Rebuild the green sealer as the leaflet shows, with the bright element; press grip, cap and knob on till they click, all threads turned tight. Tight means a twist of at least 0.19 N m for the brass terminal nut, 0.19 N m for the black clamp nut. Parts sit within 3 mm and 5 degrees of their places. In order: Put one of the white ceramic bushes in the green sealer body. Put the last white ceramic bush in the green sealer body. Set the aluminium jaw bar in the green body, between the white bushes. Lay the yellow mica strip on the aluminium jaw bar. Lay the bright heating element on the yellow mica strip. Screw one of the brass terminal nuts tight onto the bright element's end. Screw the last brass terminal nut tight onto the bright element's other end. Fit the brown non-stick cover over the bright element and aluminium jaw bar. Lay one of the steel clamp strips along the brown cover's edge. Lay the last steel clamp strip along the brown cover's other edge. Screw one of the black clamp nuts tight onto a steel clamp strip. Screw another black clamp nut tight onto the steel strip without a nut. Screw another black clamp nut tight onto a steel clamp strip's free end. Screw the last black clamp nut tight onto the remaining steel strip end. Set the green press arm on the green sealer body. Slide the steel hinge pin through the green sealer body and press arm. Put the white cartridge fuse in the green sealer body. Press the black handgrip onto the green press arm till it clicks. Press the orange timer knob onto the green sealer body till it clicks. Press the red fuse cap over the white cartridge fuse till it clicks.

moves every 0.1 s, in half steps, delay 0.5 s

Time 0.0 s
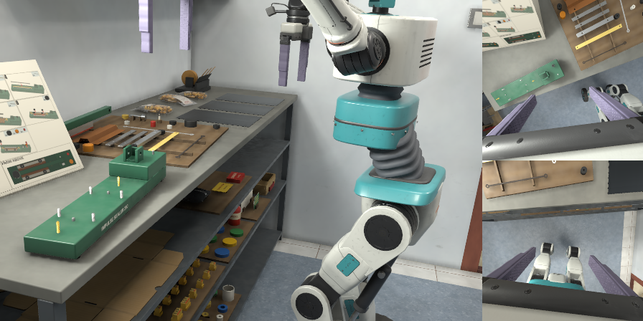C518 R543555623500600500549500587128e574493691 L460528536500600500549500587128e523477499

hold
L500500498
L496498493500498502500
L490494480501494506500
L483488467502490510500
L476484454505486513500e510522467
L472484440506482517500e512532459
L469484427508478519500e516536456
L467486417508474521500e517542454
L465488405509468523500e517550452
L465494395511464522500e515560452
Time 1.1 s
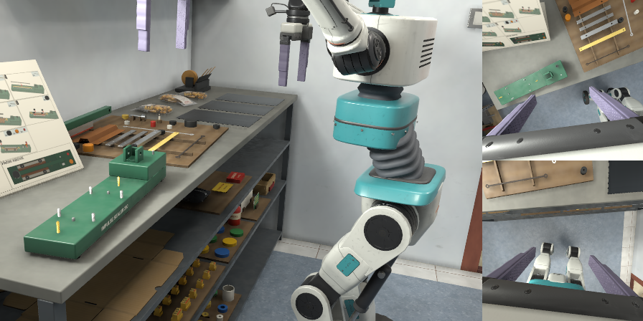C518 R543555623500600500549500587128e574493691 L458526532496600501546501589128e525477496

L465502389513462522500e511570455
L469512386512460520500e509574462
L471524387512458518500e500580471
L472538393513456514500
L471550406516456511500
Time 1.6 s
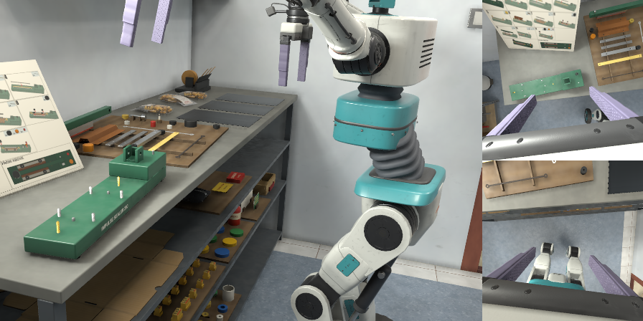C518 R543555623500600500549500587128e574493691 L449522511477597505524500597128e529489484

L470560420516456509500
L466570442515458505500e466588515
L460572465517460503500e457582531
L457570488516464501500e451572542
L455566509514468497500e446560554
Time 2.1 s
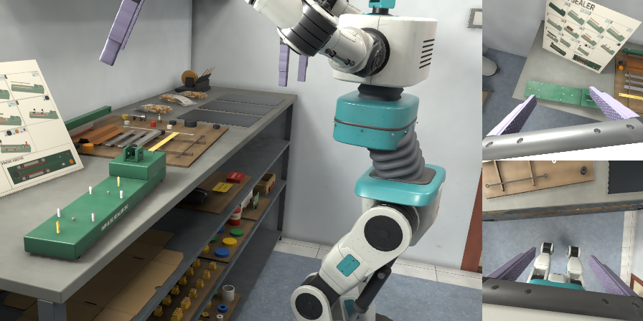C518 R543555623500600500549500587128e574493691 L441527481458591506487488598128e530510475

L453558528511474496500e441546563
L452546544509480492500e445530570
L454536556504484491500e444516575
L459522568500490492500e448506574
L464512573496498491500e451494573
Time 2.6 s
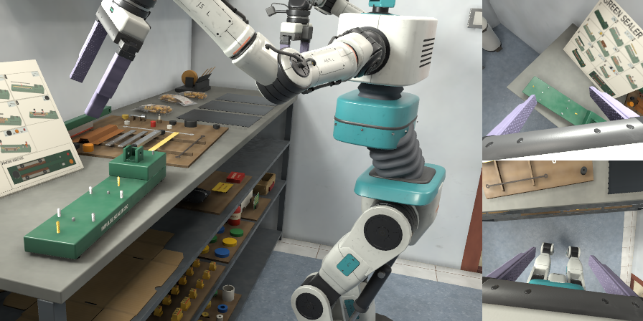C518 R543555623500600500549500587128e574493691 L431545468452588504453470583128e521532480

L470502573494504489500e457482572
L476492572489506488500e464472564
L481484569488508490500e467468560
L486476562488510492500e473468558
L488470553489510494500
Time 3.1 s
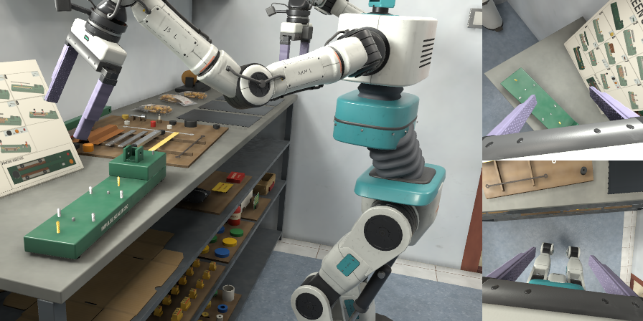C518 R543555623500600500549500587128e574492691 L419557481458591503437468571128e505539499

L493468546489508494500
L495470538489506496500
L496474529491504498500
L498478521494504499500e495484524
L499484515496502499500e496490519
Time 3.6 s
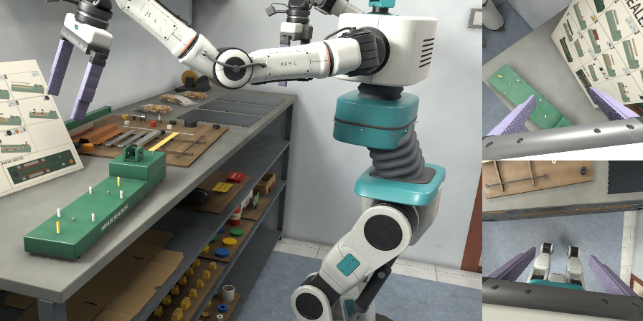C518 R543555623500600500549500587128e574492691 L413554500467594497439481577128e496532517

L500492508498502500500e500494508
Le498498502
hold
hold
hold
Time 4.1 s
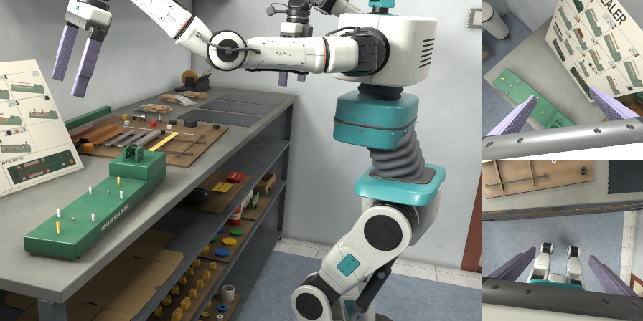C518 R543555623500600500549500587128e574493691 L411546509470595490443491582128e493524525

L498500500
L496492503500500502500
L493478507499502506500
L489462516500506512500e499494496
L487446525499510516500e500490490
L486432531500512518500e504486489
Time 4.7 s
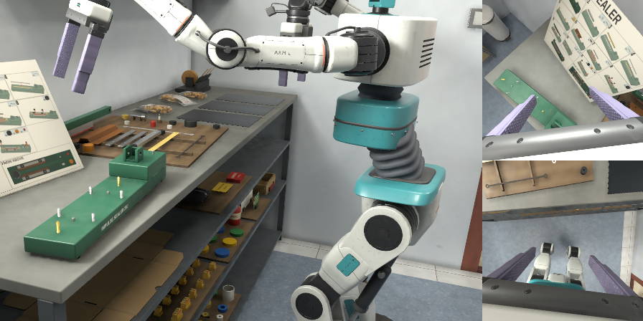C518 R543555623500600500549500587128e574493691 L411545510470595489444492582128e493524526

L487422546500514522500e503484485
L491416559498520523500e504482487
L501418573497526523500e505486483
L510424588496530521500e505484483
L522436600495534517500e506482480
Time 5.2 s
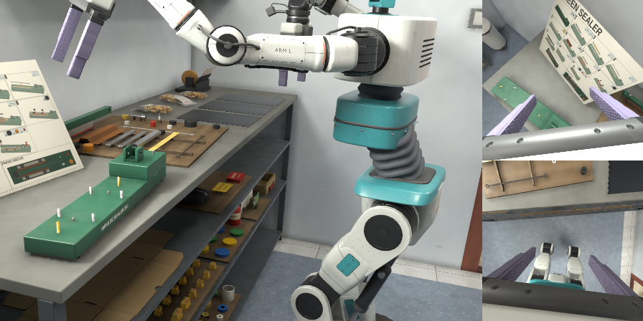C518 R543555623500600500549500587128e574493691 L409536514460591490449487585128e493522526

L537454611492538512500e508480478
L550478616489540506500e508480478
L564504616489542498500e508480478
L579532609488544490500e509484476
L593558598484542483500e510486478
